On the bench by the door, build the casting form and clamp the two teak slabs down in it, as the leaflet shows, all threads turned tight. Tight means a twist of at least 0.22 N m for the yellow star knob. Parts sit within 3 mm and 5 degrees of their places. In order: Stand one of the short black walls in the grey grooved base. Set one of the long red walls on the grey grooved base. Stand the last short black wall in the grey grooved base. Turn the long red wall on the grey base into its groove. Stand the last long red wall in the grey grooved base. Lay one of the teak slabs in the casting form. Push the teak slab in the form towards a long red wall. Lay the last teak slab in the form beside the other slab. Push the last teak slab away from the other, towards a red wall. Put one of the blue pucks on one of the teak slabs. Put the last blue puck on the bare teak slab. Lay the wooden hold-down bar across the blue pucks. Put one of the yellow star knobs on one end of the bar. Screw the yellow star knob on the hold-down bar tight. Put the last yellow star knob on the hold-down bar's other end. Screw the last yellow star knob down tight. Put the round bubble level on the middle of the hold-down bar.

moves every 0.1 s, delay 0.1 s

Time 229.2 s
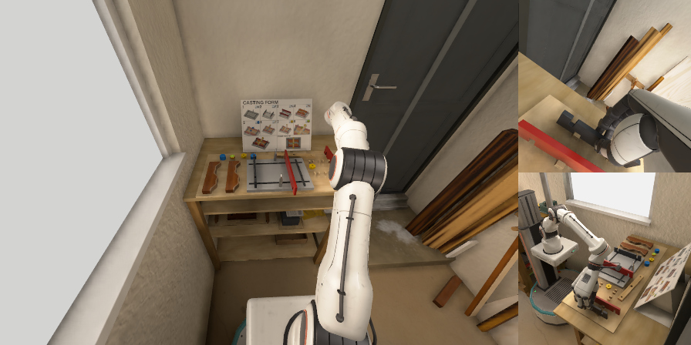C541 R611635426500600499600500505004t521554676i534578679m508579678r486557587l470557578e551562320

R499480498r499501496l500501497
R494468497
R486461496r500501496l500501497
R470469493
R455485490
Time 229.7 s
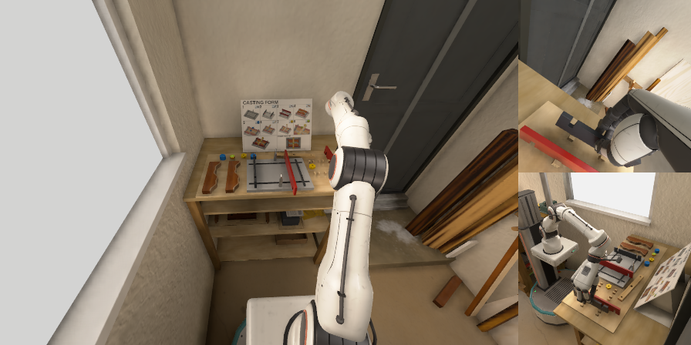C541 R607621425500600500600500505003t521554676i534578679m508579678r486558582l469559574e548559317

R448496488r500502498l500500499
R447498487
R447499487
R447500488
R447500488
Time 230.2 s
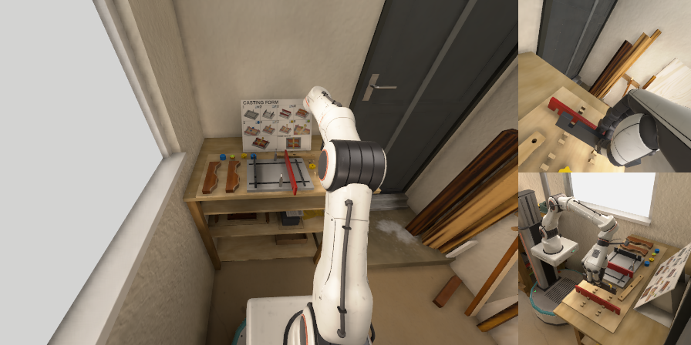C541 R579619419501600500600499505003t521554676i534578679m508579678r486560580l469559572e537550308

R448500488
R449500488
R454502489
R466505491
R480508494
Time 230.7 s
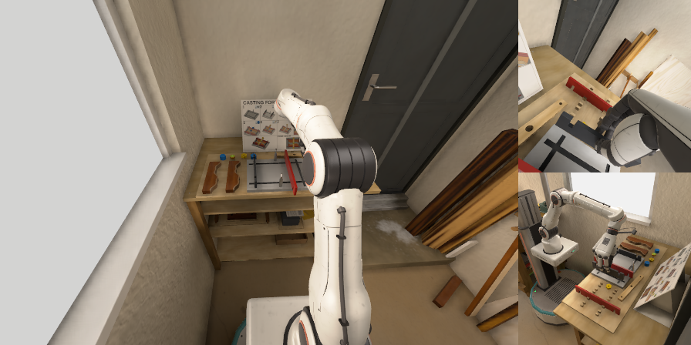C541 R551620414501600500600499505003t521554676i534578679m508579678r486560580l469559572e529547304

R492505497
hold
R500499499
hold
R500500499
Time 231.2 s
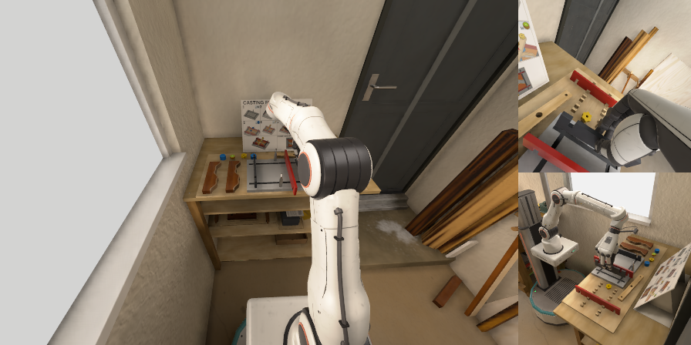C541 R549622413500600500600500505003t521554676i534578679m508579678r486560580l469559572e528547304

R501503499501501499500
R501507499501502497500
R500512499501502497500
R500516499501502498500
R500516499
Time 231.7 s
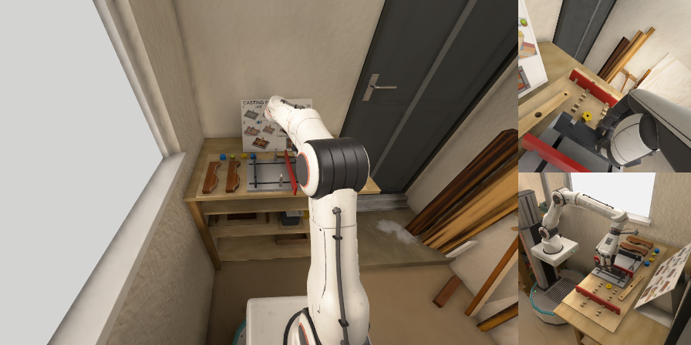C541 R549626413504600501600496503003t521554676i534578679m508579678r486560580l469559572e527547305

R500514499
R501510499
R501507499
R500504499
R500501499
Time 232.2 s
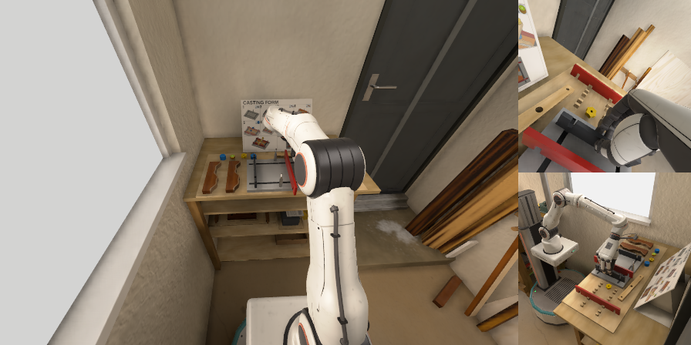C541 R549633413504600501600496502003t521554676i534578679m508579678r486560580l469559572e527548306

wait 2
Rt502516495i498490497m500493497
R501499499t501500500i500499500m500499500
Rt500499500i500501500m500501500
Rt500499500i500502500m500502500
R500499499t500499499i500502499m500502499
R500497499t500498500i500503500m500503500
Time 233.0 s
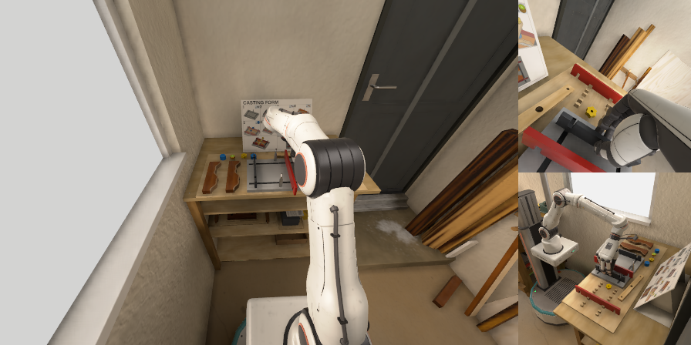C541 R549632413504600501600496502009t521551677i534580679m509582678r486560580l469559572e527548306

R500491499t500493500i500509499m500507500r500500504l501498504
R498483497t500497500i499505499m500503500r500499505l501498505
R492476492500500501500t500494500i500507499m500506500r500496506l500499504
R484472487t500498500i500503500m500503500r500498507l501498507
R477479481499499502500r500499507
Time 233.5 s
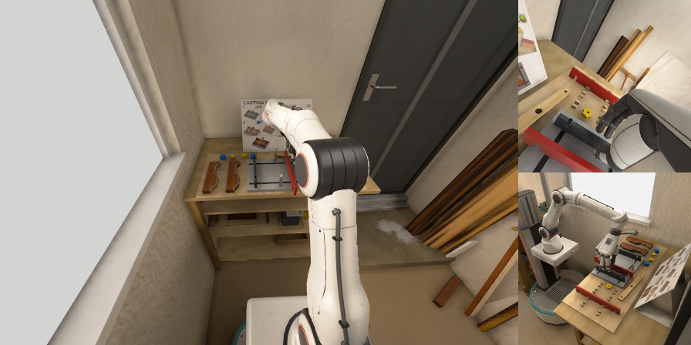C541 R545623410503600501600497502023t521544677i534589678m509589678r486557587l469557578e526546302

R472490477498498502500r500500506l501499506
R478499480499499502500
R486502487r500500502
R494502494499500501500
hold
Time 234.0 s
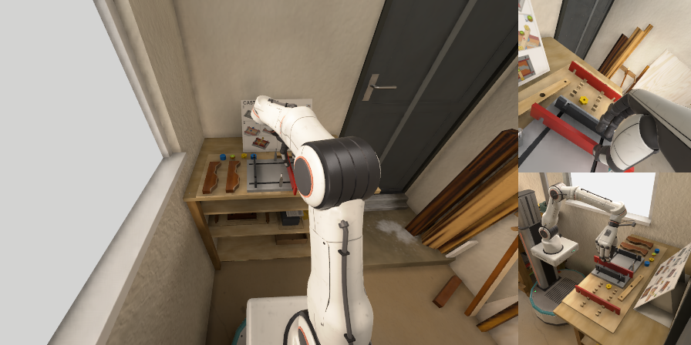C541 R535621402501600500600499504024t521544677i534589678m509589678r486557593l470556584e525542296

hold
hold
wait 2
R501499498
hold
hold
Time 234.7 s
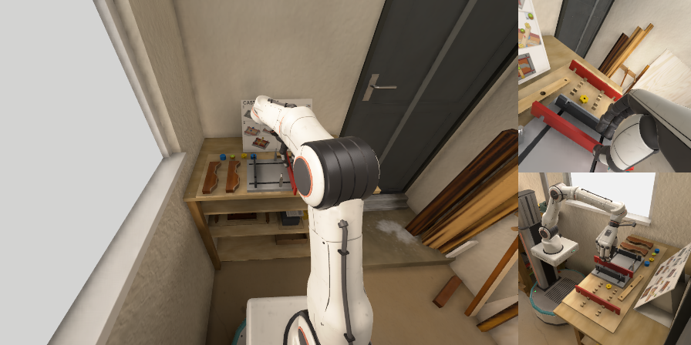C541 R535621402501600500600499504024t521544677i534589678m509589678r486557593l470556584e525542296

hold
R501504499
R501509499
R501514499
R501515499
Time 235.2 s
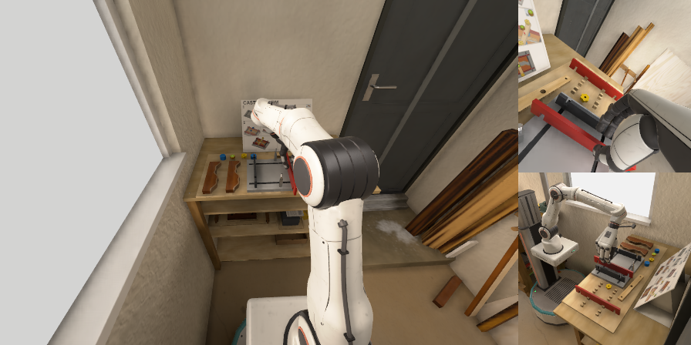C541 R535626402500600500600500504024t521544677i534589678m509589678r486557593l470556584e524543296

R501514499
R500510499t500503500i500496500m500497500
R500505499t500505500i500494500m500495500
R501502499t500505500i500494500
R501500499t500505500i500494500m500495500
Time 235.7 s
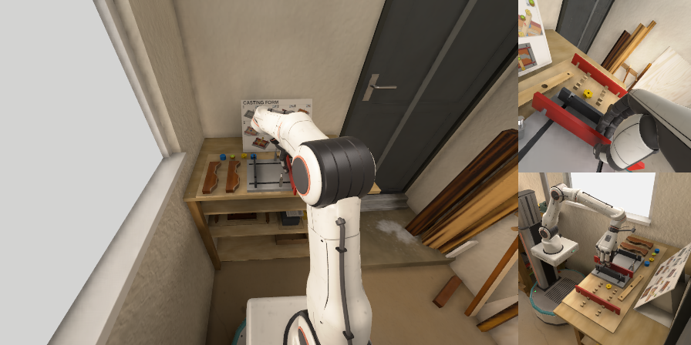C541 R535630402501600500600499504015t521548677i534584678m509585678r486557593l470556584e524543297

Rt500505500i500494500m500495500
Rt500505500i500494500m500495500
Rt500502500i500493500m500495500
Rt500500499i499499499m500495500
Rt501513496i498493497m500495497r500500499l500500499
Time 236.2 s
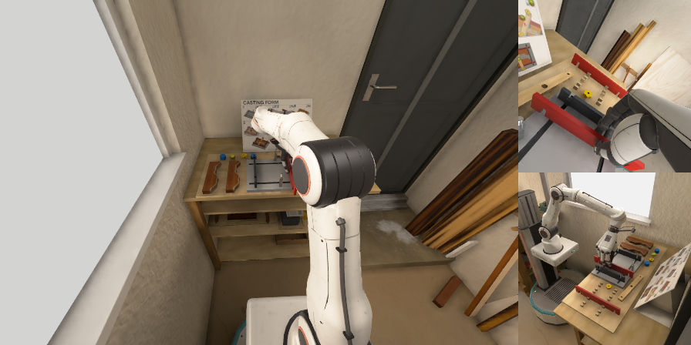C541 R535630402501600500600499504007t521550677i534578679m509579679r486557593l470556584e524543297

Rt503527491i497489495m499492495r500500496l500500496
Rt504536486i497484494m499488493l501500496
Rt504533487m499487493r500500496l501501496
Ri496483493m499486493r499500496l501501496
R500497499r499500496
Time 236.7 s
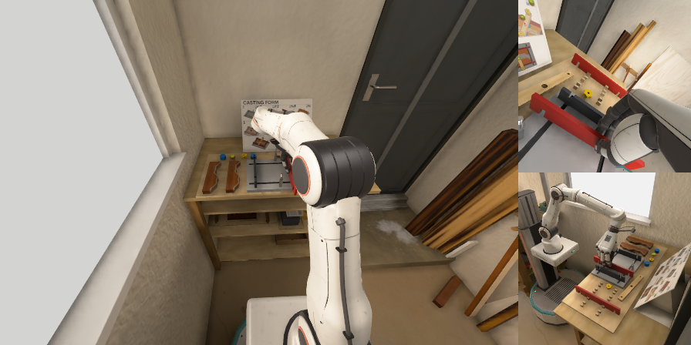C541 R535630402501600500600499504004t521553677i534578678m509579678r486557588l470556579e524543297

R500490499r500501496l500501497
R501480499r500501496l500501497
R501465499500499500500
R501453499500497500500r500501496l500501497
R499452497500492500500
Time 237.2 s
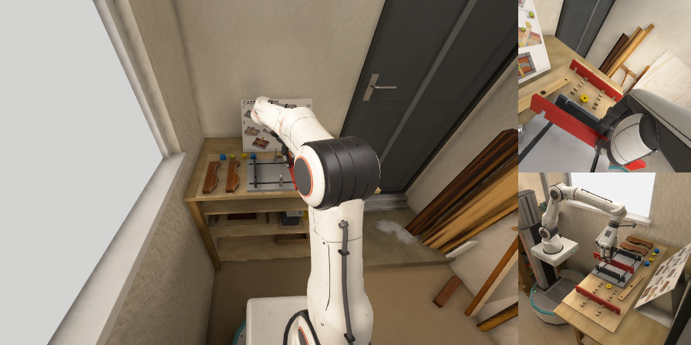C541 R535616402501600500600499506004t521553677i534578678m508579678r486558582l469558574e525542294

R498460496500486500500
R498476495500483500500r499502499l500501499
R498490495501481501500
R498498496501481501500
R498498495501481500500r500502499
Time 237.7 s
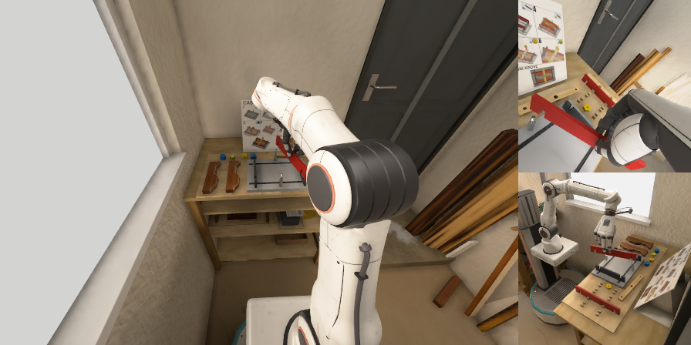C541 R533605400500600499593500537004t521553677i534578678m508579678r486560580l469559573e528536283

R498499495501481500500
R498499495501481501500
R498499495501481501500
R498498495501482500500
R498499495501482500500
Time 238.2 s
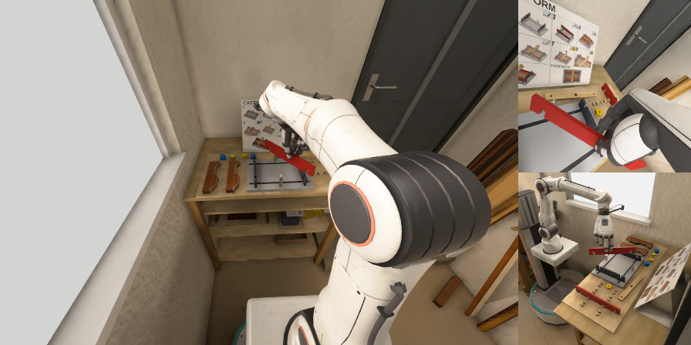C541 R532605398501600499571500570004t521553677i534578678m508579678r486561579l469559572e531533271

R498499495501481501500
R498499495501481501500
R498498495501481501500
R497499495501481501500
R498498495501482501500
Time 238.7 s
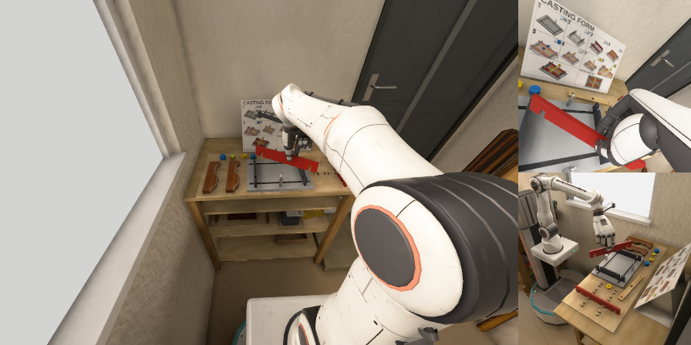C541 R530606396500600500541500591004t521553677i534578678m508579678r486561579l469559572e533532262

R498499496501482501500
R498499496500481501500
R498500496500481501500
R498503495501481501500
R498515495500483502500
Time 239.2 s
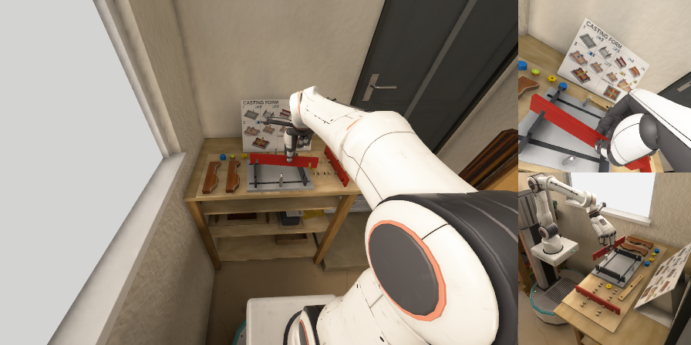C541 R528606394500600500509500600004t521553677i534578678m508579678r486561579l469559572e534532258

R498526496500486502500
R499528498500491501500
R500522498500496501500
R501512499
R501503499
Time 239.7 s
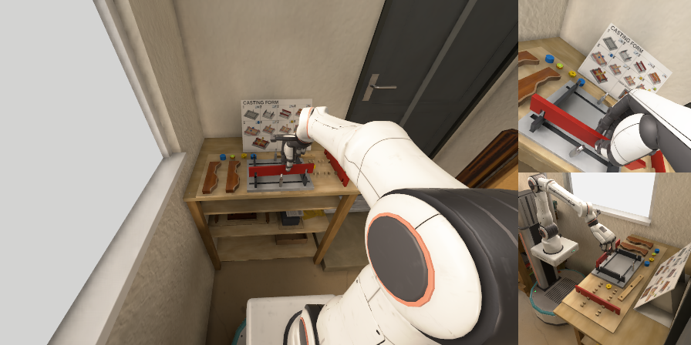C541 R528618393499600499494501600004t521553677i534578678m508579678r486561579l469559572e534532259

hold
hold
R500504499502502500500
R499509499503503501500
R499515499
R500518500
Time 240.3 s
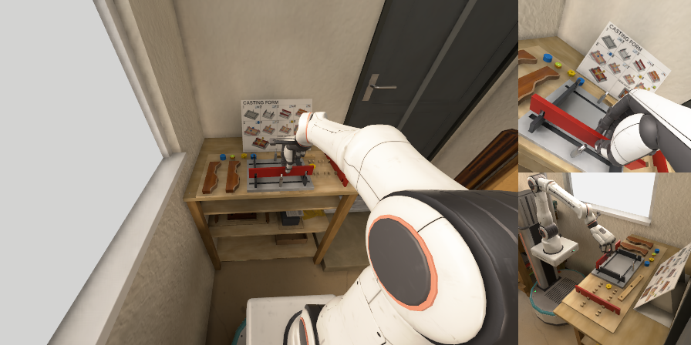C541 R527621393498600502497498600004t521553677i534578678m508579678r486561579l469559572e534532259

R501518499
R501513499
R501511499
R500511499
R500510499
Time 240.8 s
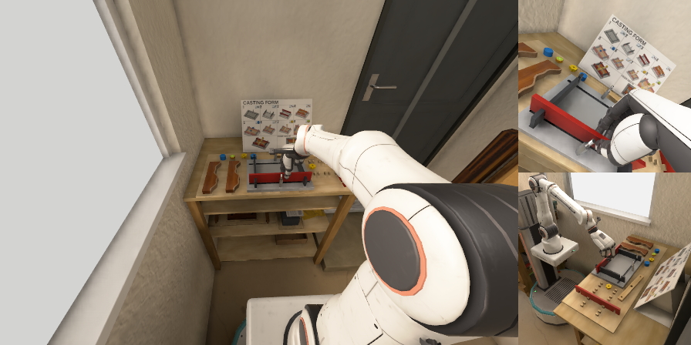C541 R528630393498600502497498600004t521553677i534578678m508579678r486561579l469559572e534532261

R500508499
R501505499
hold
hold
hold
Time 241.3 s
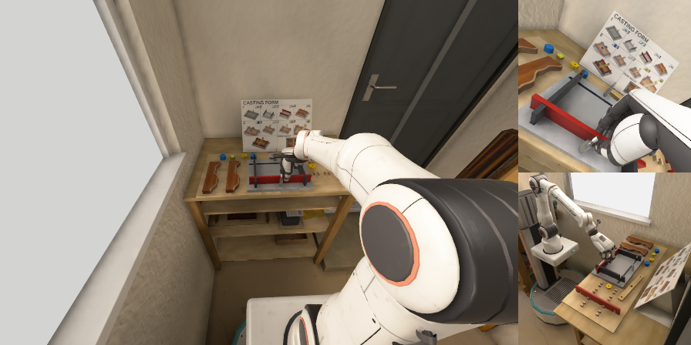C541 R528633393498600502497498600004t521553677i533578679m508579678r486561579l469559572e534532262

R500500499t502517495i498491497m500493497
Rt499500500i500499500m500499500
Rt500499500i500501500m500501500
Rt500499500i500502500m500502500
R500499499t500499499i500502499m500502499
R501497499t500498500i500503500m500503500
R502489500500501500500t501493500i500509500m500507500r500497504l501497503
R505483501500503500500t501497500i500504500m500503500r500496505l501497504
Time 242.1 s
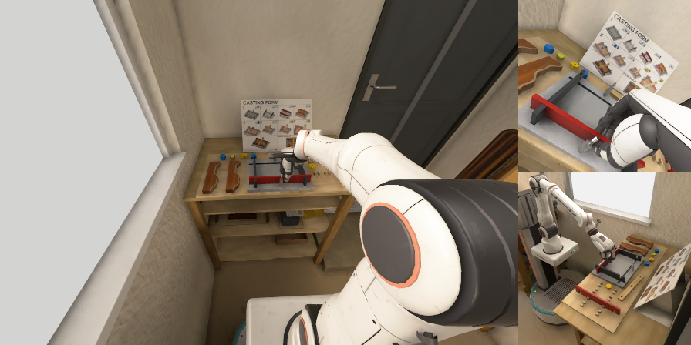C541 R528631393498600502498498600014t520548677i534584678m508584678r486561580l469559573e534532261

R513480503500508500500t501495500i500506500m500506500r500497509l501497505
R522481506500513500500m501503500r500500506l501499507
R527487508500516499500r500500504
R528495509499518499500r500500503l500500505
R528499509499518499500r500500503
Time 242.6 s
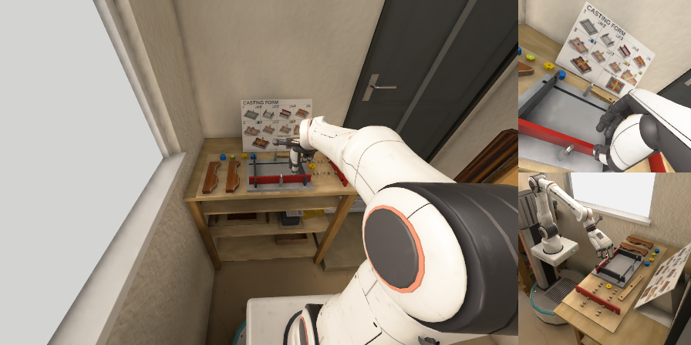C541 R540623397498600502525499597024t521544677i534589678m509589678r486558590l469556583e534532262

R529499510500518499500r500500503l500500502
R529500509500518499500r500500503l501500502
R529500509500518499500
R529500509500518499500
R529500509499518499500
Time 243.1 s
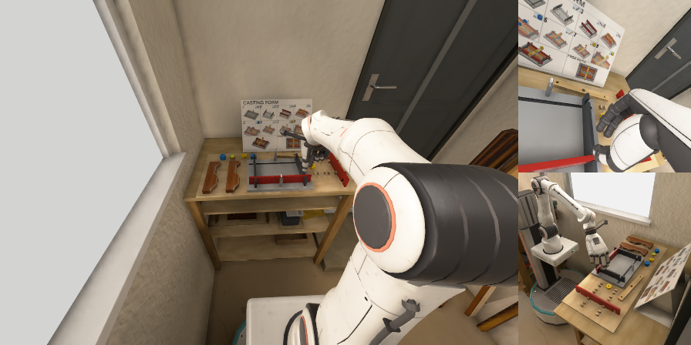C541 R555623402498600502554499584024t521544677i534590678m509589678r486558593l470556585e535533270

R529500509499518498500
R529500509500518498500
R528500509500518499500
R528500509499518499500
R529500509499518499500
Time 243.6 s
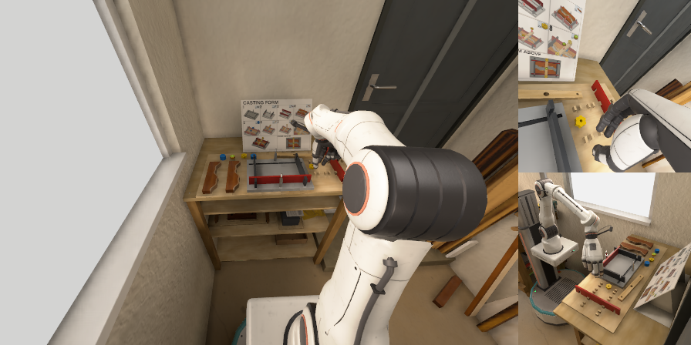C541 R570623407500600501579500562024t521544677i534590678m509589678r486558593l470556585e537536281

R529500509500519499500
R528500509500518499500
R528500509499517499500
R528500509499518500500
R528500509500518500500
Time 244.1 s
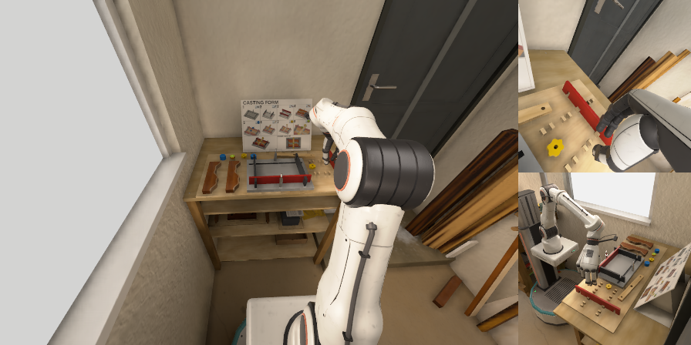C541 R586623412500600500595500531024t521544677i534590678m509589678r486558593l470556585e540542296

R527501508500517499500
R525503507499516499500
R519505506499512500500
R511506503500507500500
R505504501
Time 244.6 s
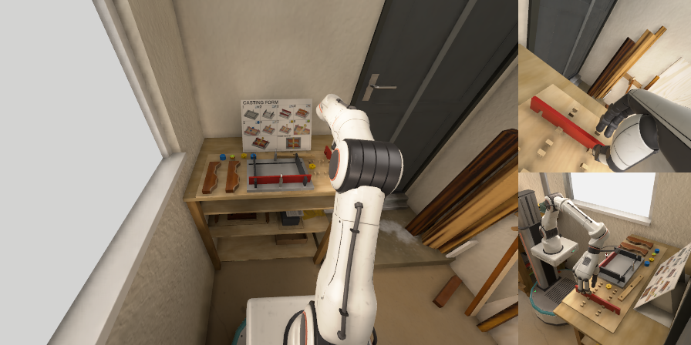C541 R597626416499600499600501506024t521544677i534590678m509589678r486558593l470556585e544550308

hold
R500499499500500499500
hold
hold
hold
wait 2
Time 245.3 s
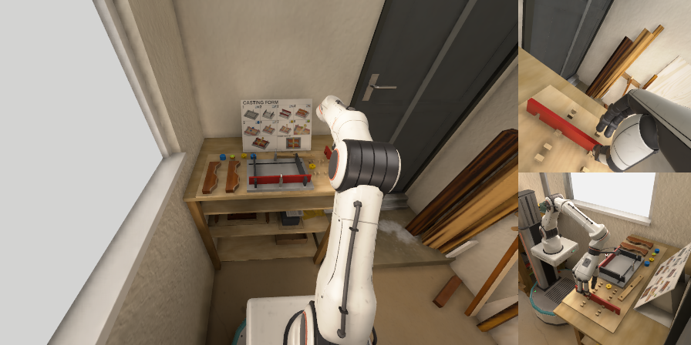C541 R598626416500600500600500505024t521544677i534590678m509589678r486558593l470556585e544551308

hold
R499499500
hold
R500499499
hold
R500501499
R500506499
R500511499
